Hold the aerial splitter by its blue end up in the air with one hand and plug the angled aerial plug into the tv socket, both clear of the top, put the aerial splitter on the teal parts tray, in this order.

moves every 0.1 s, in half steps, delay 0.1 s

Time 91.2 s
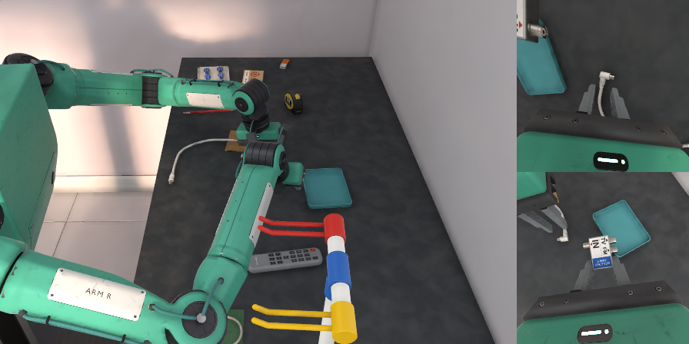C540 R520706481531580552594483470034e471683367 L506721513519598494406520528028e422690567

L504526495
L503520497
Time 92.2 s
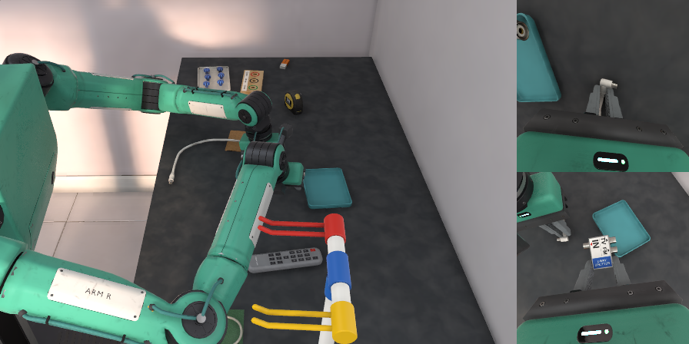C540 R520706481531580552594483470034e471683367 L507727512518598494406519527011e421692565

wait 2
L498492499
L501482498
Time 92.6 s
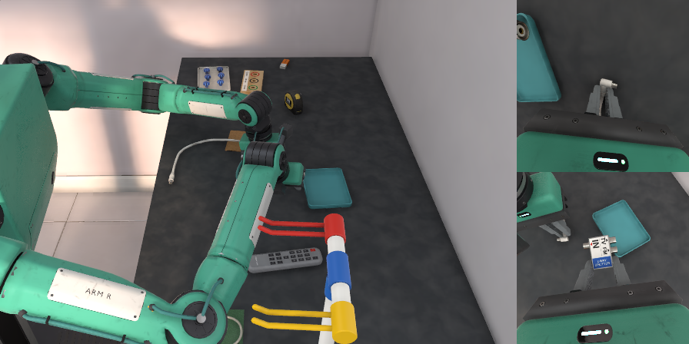C540 R520706481531580552594483470034e471683367 L507727512518598494406519527011e421692566

L504464495498502499500
L513450490494502499500
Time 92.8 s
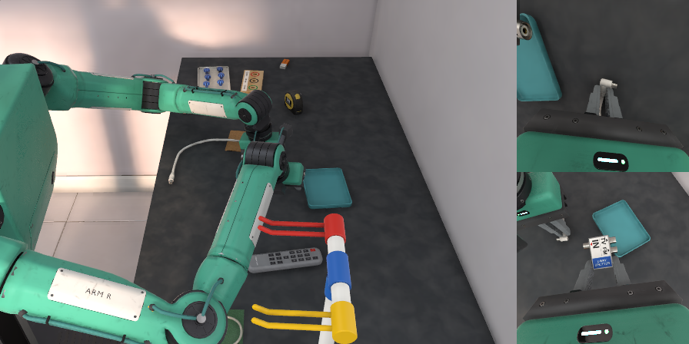C540 R520706481531580552594483470034e471683367 L507726512518598494406519527011e422692566

L528442481485502500500
L545440471476504501500e538482477
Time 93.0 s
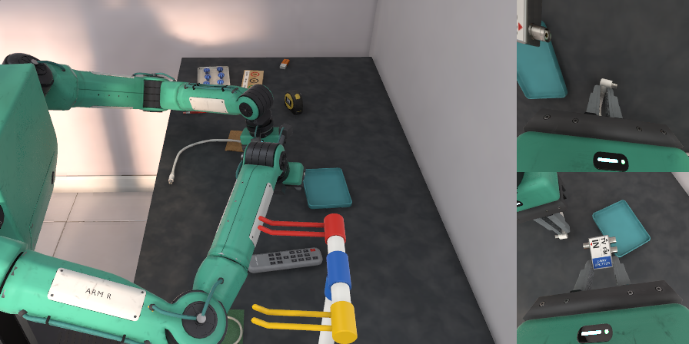C540 R520706481531580552594483470034e471683367 L509719511518598491406520527011e425690564

L561444465470504500500
L569452460466504498500
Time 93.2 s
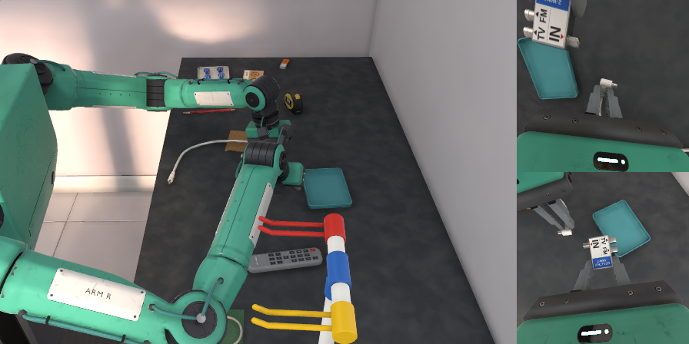C540 R520706481531580552594483470034e471683367 L515713508518597481406522527011e429688561

L577462457464504498500
L581468454464506498500
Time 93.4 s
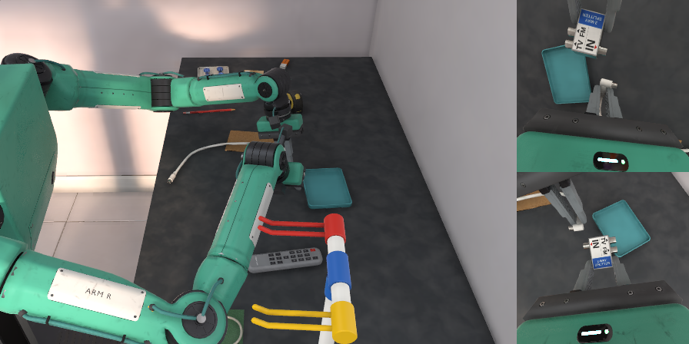C540 R520706481531580552594483470034e471683367 L523709503517593468406526525011e434687556

L577474452466506498500
L568476453468504497500
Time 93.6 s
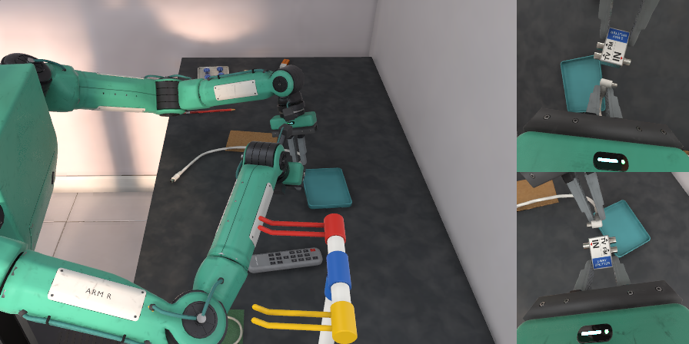C540 R520706481531580552594483470034e471683367 L531706499516588456407529523011e440686550

L546484452475502498500
L525490456481502498500
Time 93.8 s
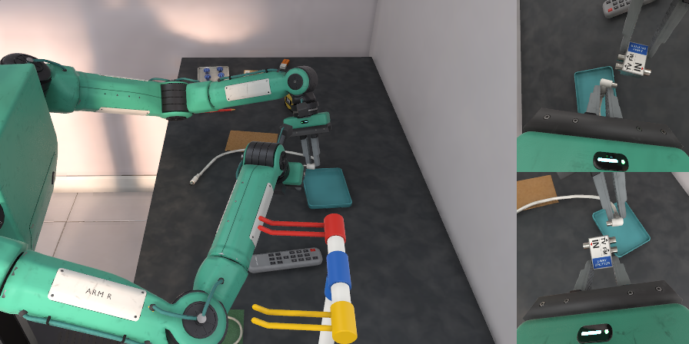C540 R520706481531580552594483470034e471683367 L537705495516584449407531522011e442686547

L504498465489500500500
L491500475
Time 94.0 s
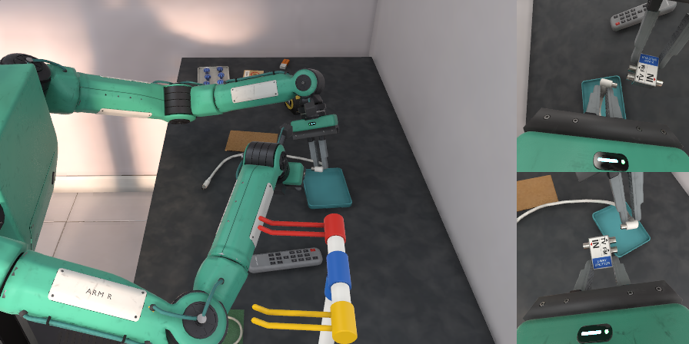C540 R520706481531580552594483470034e471683367 L540704491516580442408532520011e444686543

L490502487
hold
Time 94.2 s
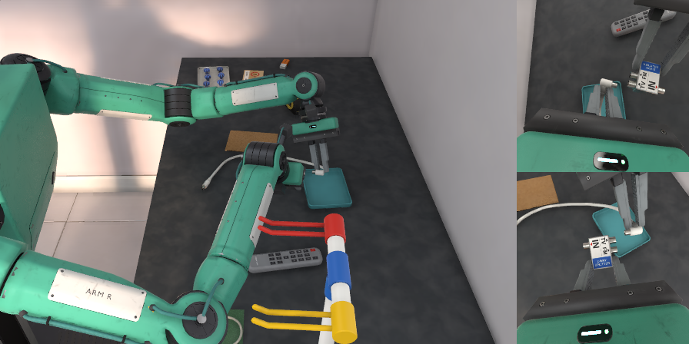C540 R520706481531580552594483470034e471683367 L539704487516579441407533519011e444687542

L498498499
hold
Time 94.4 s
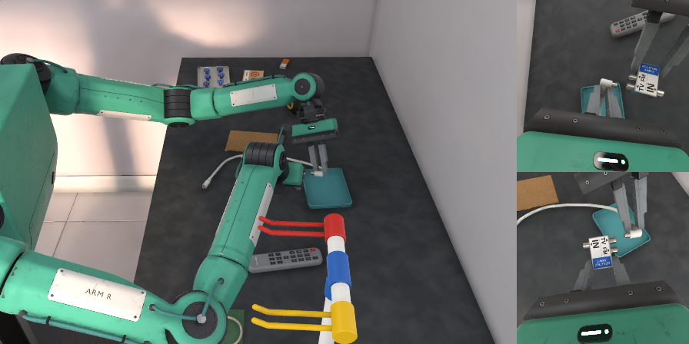C540 R520706481531580552594483470034e471683367 L539704487516579441407533519011e444687542

hold
hold
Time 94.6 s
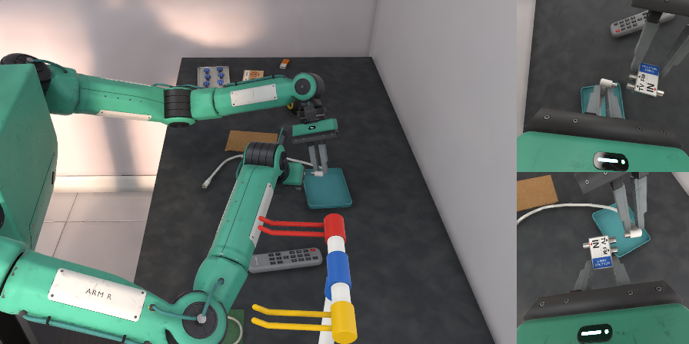C540 R520706481531580552594483470034e471683367 L539704487516579441407533519011e444687542

hold
hold
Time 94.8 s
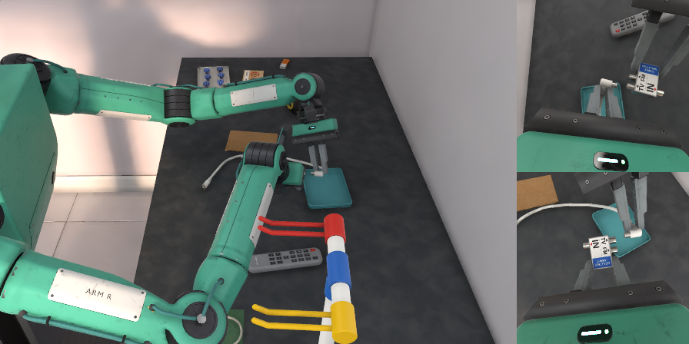C540 R520706481531580552594483470034e471683367 L539704487516579441407533519011e444687542

L494498498499502497500
L490498498
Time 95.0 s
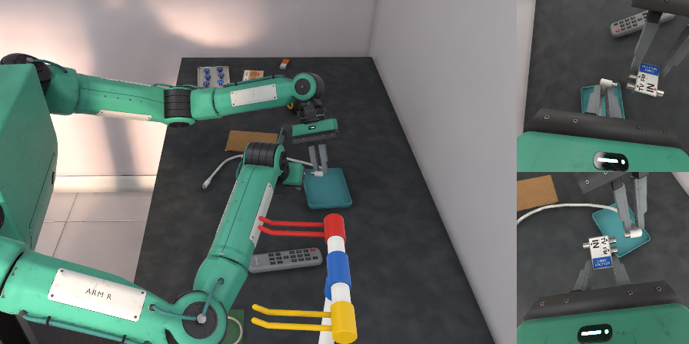C540 R520706481531580552594483470034e471683367 L539704487516579441408533519011e444687542

L484500497499502497500
L482498497499502497500
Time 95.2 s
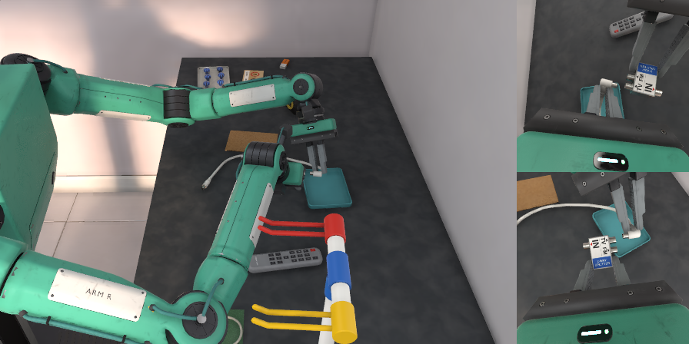C540 R520706481531580552594483470034e471683367 L538704487516579440408534520011e443688543

L486500496
L493498497
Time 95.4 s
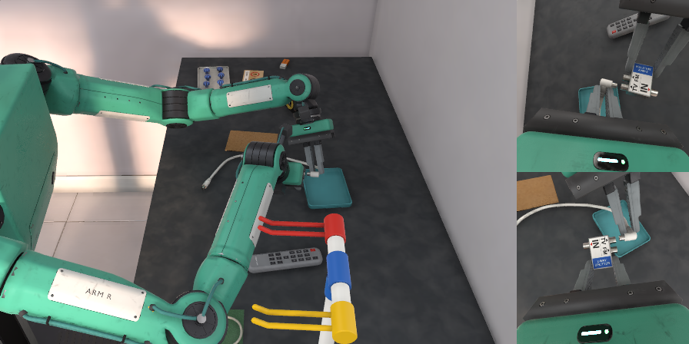C540 R520706481531580552594483470034e471683367 L536704487517578440409535520011e442689544

hold
hold
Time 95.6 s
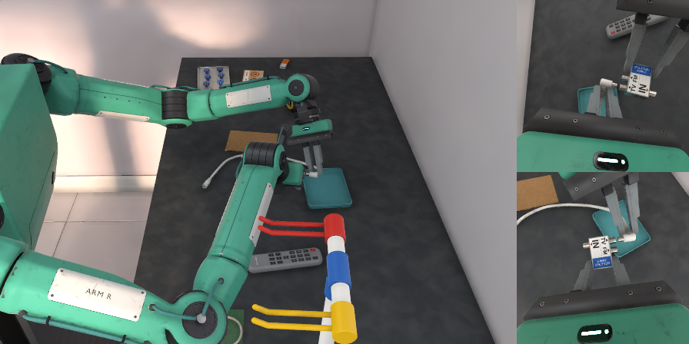C540 R520706481531580552594483470034e471683367 L536705487517578440408535520011e442690544

hold
hold
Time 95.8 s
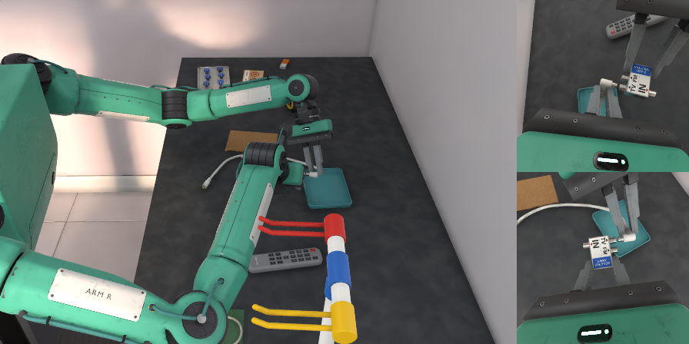C540 R520706481531580552594483470034e471683367 L536705487516578440408535520011e442690544

hold
L494498499
L491498501
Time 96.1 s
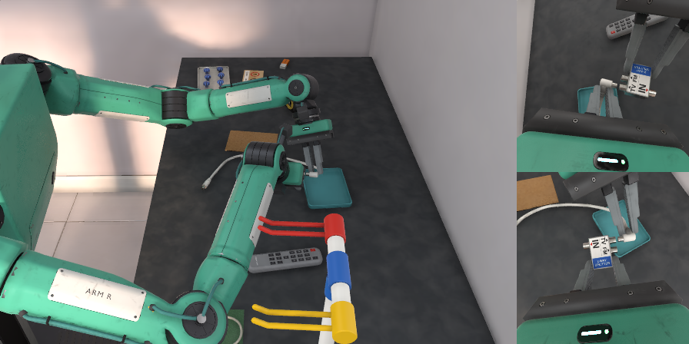C540 R520706481531580552594483470034e471683367 L536705487516578440408535520011e441690544

L490498502
L490500502
